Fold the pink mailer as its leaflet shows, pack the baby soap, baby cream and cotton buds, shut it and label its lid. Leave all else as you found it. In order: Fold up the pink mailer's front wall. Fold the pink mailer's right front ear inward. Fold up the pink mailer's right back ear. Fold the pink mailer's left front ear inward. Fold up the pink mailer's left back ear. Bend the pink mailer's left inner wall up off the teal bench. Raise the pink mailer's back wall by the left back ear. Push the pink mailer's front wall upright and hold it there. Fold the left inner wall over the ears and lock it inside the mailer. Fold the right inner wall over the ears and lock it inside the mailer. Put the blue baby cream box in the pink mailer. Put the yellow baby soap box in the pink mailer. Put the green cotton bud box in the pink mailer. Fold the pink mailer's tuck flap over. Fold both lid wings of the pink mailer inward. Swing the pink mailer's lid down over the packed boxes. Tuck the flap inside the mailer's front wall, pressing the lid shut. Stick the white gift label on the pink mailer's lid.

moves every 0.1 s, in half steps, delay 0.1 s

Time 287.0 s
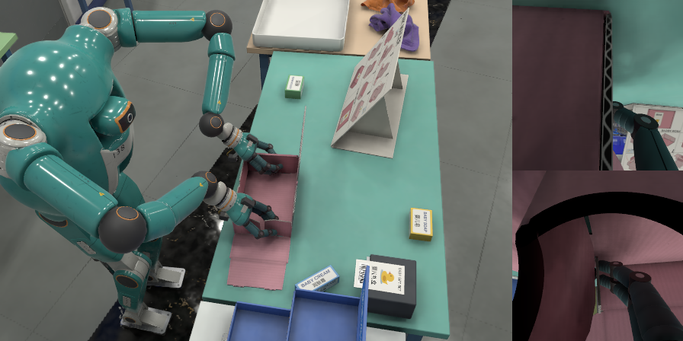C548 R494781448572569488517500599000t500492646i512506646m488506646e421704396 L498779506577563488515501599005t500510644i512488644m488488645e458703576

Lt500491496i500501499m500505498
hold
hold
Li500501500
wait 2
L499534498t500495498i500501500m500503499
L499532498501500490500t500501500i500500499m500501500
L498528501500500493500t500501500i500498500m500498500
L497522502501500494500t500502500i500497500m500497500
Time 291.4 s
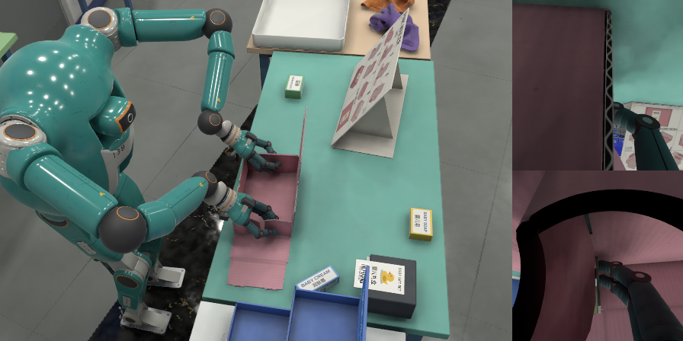C548 R494781448572568488516500599000t500493645i512506646m488507646e421704396 L497777506576564490513500599003t500510642i512489644m488489644e458702576

L498530497500500500500
L498530497500500500500
hold
L499530498501502502500
L499530498502502503500
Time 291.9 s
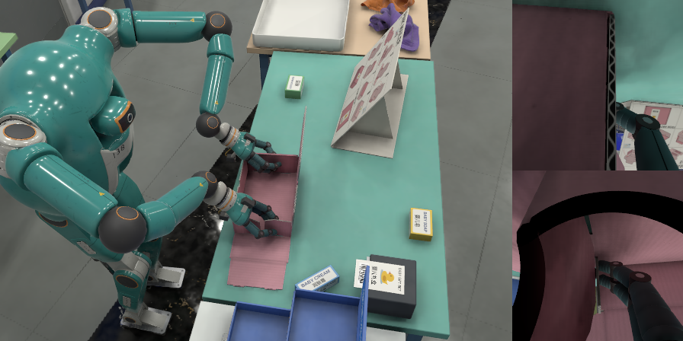C548 R494781448572569488516500599000t500493645i512506646m488507646e421704396 L497777506579561489513501599003t500510642i512490644m488489644e458704576

hold
hold
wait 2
L498532497501500502500
hold
L499534498501502502500
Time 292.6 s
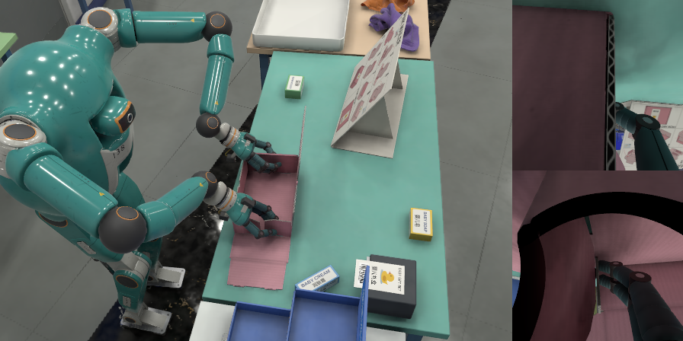C548 R494781448572569488516500599000t500493645i512506646m488507646e421704396 L497777506579560490513500599003t500510642i512490644m488489644e458705576

L499534498500502500500
hold
hold
L498534497
hold
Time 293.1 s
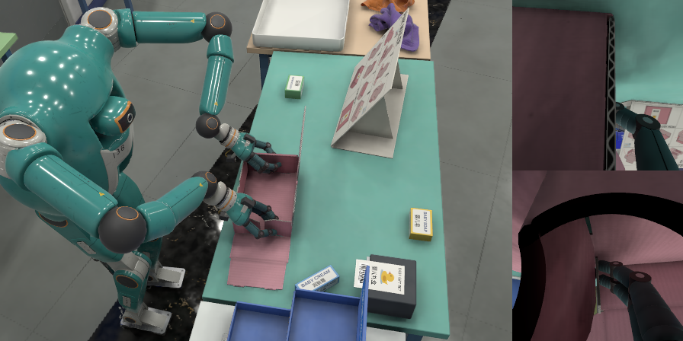C548 R494781448572568488516500599000t500493645i512506646m488507646e421704396 L497778506579560489513501599004t500510642i512490644m488489644e458705576

hold
Lt500485493i500510497m500511496
L497534499502502499500t500487494i500508497m500509496
L497536499t500489495i500507498m500508497
L499536498501500497500t500490496i500506498m500507497
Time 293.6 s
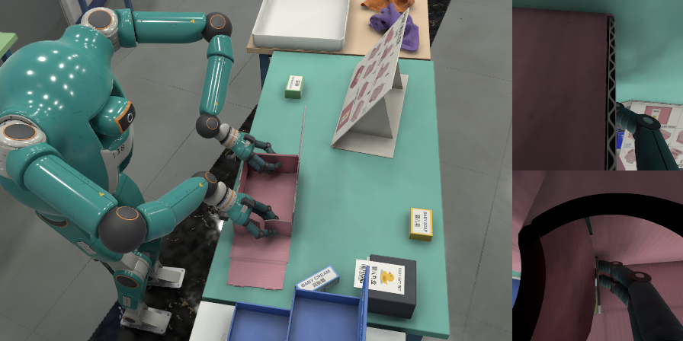C548 R494781448572568488516500599000t500493645i512506646m488507646e421704396 L497778506579560489513500599004t500510642i512490644m488489644e458705576

Lt500490497i500505499m500506498
L497534499t500491497i500504499
Lm500505499
hold
L499532498500500493500t500491497
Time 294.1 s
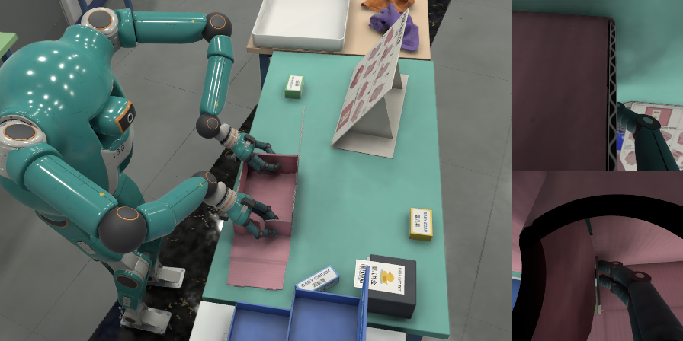C548 R493781448572569488516500599000t500493645i512506646m488507646e421704396 L497778506579561489513501599005t500511643i512490644m488489644e458705576

hold
Lt500492497i500503499m500504498
hold
hold
R503502498
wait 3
Rt500518490i500483491m500487494 L498530501501500494500
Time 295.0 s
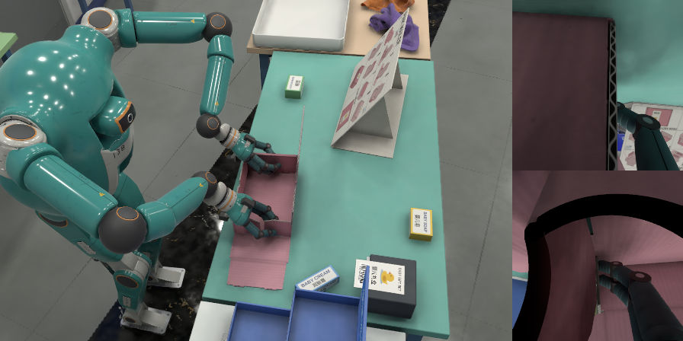C548 R493781448572569488516500599000t500493645i512506646m488507646e421704396 L497778506578561489513501599005t500512644i512490644m488489644e458705576

Rt500507497i500493497m500495498 L498526501t500486494i500508497m500509497
R500502500t500499500i500501500m500501500 L497520502501502497500t500484492i500509496m500510496
R496498500500500500500t500498500i500502500m500502500 L497514502500502500500t500483492i500511496m500511496
R491486501499498498500t500497500i500503500m500503500 L495510503500502500500m500512496
R485472502t500501500i500500499m500499500 L495508503500500500500
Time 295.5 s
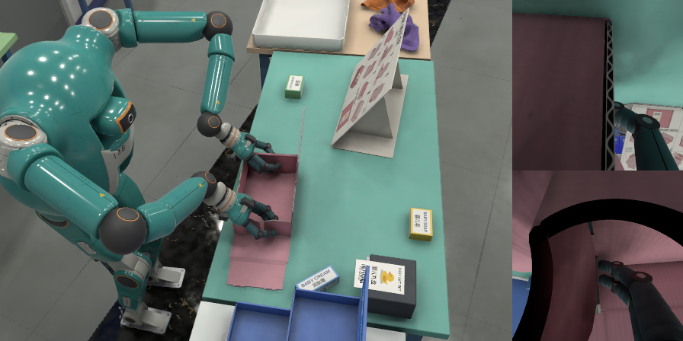C548 R493781448572568488516500599001t500490646i512508647m488509646e421704396 L497778506577563489514501599004t500511643i512490644m488490644e458704577

R479460504500498504500t500497500i500503500m500504500 Lm500512495
R474452504501496513500t500488499i500512500m500512500 L497508502i500512495
R473446503504498528500t500487499i500513500m500513500
R474448500508498542500t500498499i500502500m500502500
R477458493518494552500t500495500i500506500m500506500
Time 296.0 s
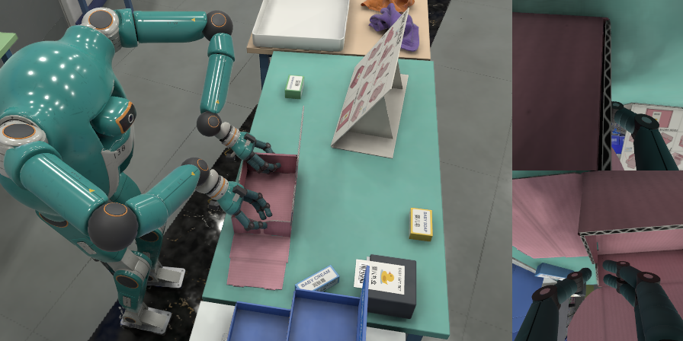C548 R487768448565575490514501599020t500480645i512518646m488518646e419693392 L497778507577563488514501599004t500510643i512489645m488489645e458704577

R481472481531490556500t500495500i500505500e467482466
R488488470541486550500i500506500e459522457
R491504463545486542500e466534465 L499508506
R496506472537488529500 L502508518
R498508482525492517500 L503508531
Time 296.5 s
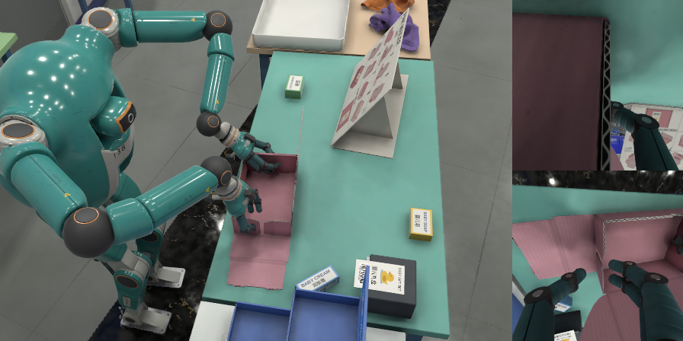C548 R482761443526595520509477597032t500475645i512524646m488524646e411689384 L497778507577563488514501599004t500510643i512489645m488489645e458704577

R500506493513496509500 L504508547
L505508558
L508508561
L508508559e486486546
L506508548
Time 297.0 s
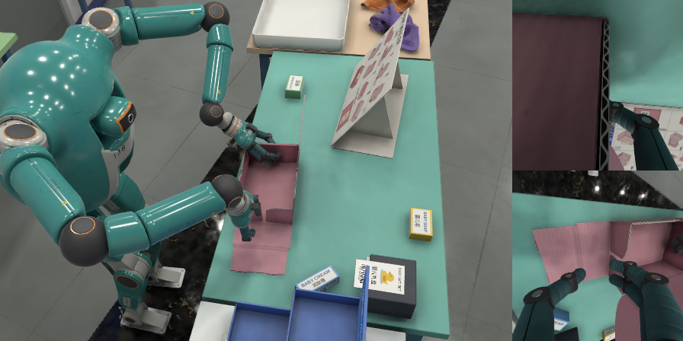C548 R482762440517593532508466594033t500474645i512524647m488524646e409692383 L498778519577563488514501599004t500510643i512489645m488489645e455702588

L503508536t500488495i500509496m500510496
L502508522502500503500t500496499i500503499m500503499
L500506512501500506500t500501500i500499500m500499500
L501504506503500512500t500502500i500498500m500498500
L502500503503500520500t500500499i500501500m500501500
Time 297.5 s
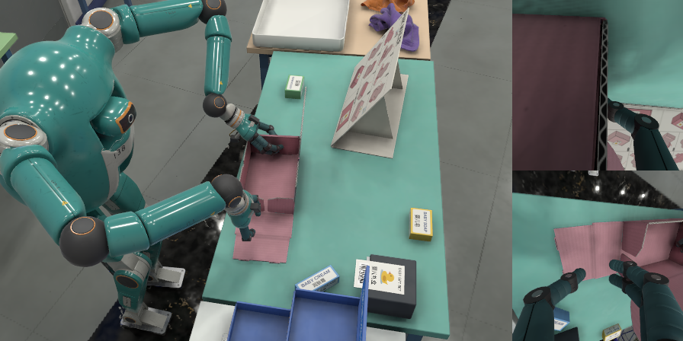C548 R482762440517593532508467594033t500474645i512524647m488524646e409692382 L499778526576564488514501599006t500511644i512488645m488488645e453699594

L503492501504500528500t500501500i500500499m500499500
L503488501507500538500t500503500i500497500m500497500
L501488494508500542500t500514501i500487501m500487501
L497492488509500544500t500508501i500493501m500494501
L491500482508500540500t500512501i500488501m500489501e512466459
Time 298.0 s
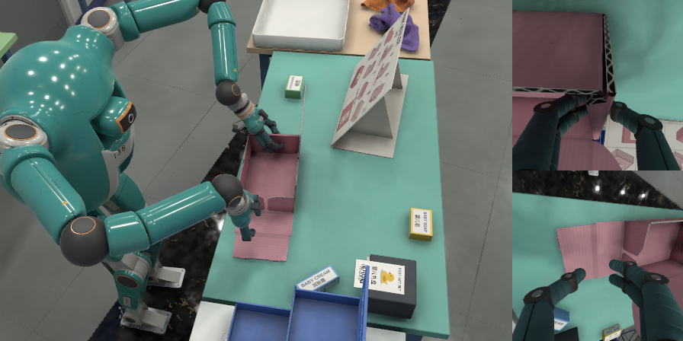C548 R482762441517593532508467594033t500474645i512524647m488524646e409692382 L499777526554584492514500599017t500517644i512483645m488483646e454688592

L488506477507500533500t500505500i500495500m500495500
L486512478505498527500t500512500i500488500m500488500
L487512480505498523500t500504500i500496500m500496500
L490510485503500517500t500512500i500490500m500489500
L494506490501500509500t500518500i500484500m500484500
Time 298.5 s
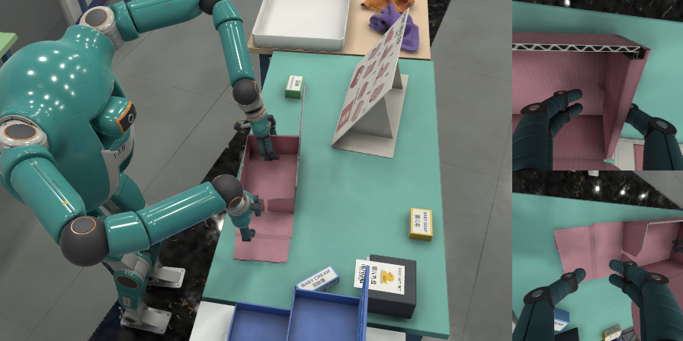C548 R482762441517593532508467594033t500474645i512524647m488524646e409692383 L496778521528596498514498599046t500532645i512469646m488470646e457685582

Lt500520499i500484500m500483500
L498502501501500502500t500510500i500489500m500489500
Lt500502500
L500502500
hold
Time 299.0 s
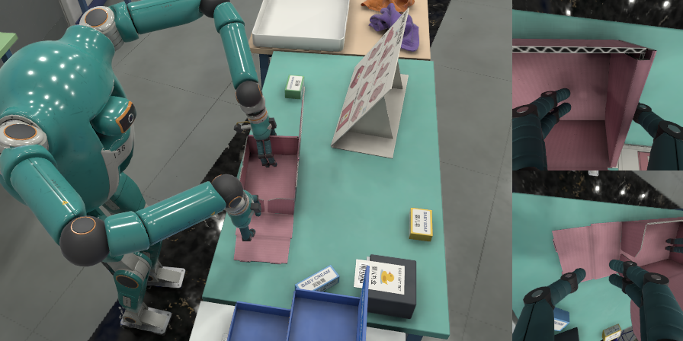C548 R482762441517593532508467594033t500474645i512524647m488524646e409692383 L495779520523597498514498599080t500550645i512452646m488453647e458685580

hold
L500500500
L500498500
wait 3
L500502500
L500506500
L500508500
